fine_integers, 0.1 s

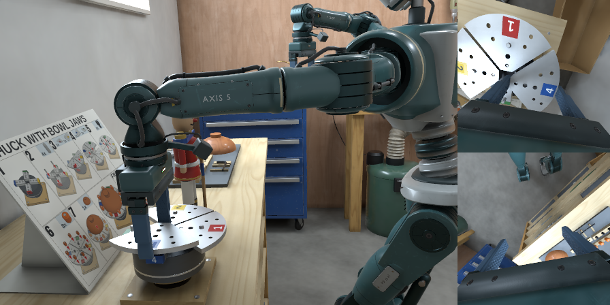R 402 -108 283, 0 0 -100, 0 100 0, 110. L 217 746 125, 1 -1 -100, -51 86 -1, 88. Base. Camera -229 1108 403, 60 -75 -26, -79 -61 -6
40225,-10804,28305,-46,-31409,-4,11000,21684,74643,12471,-8380,30254,-209,8838,0,0,0

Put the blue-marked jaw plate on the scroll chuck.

40215,-10818,28308,-46,-31408,-9,11000,21686,74643,12381,-8370,30250,-206,7844,7,-4,-1
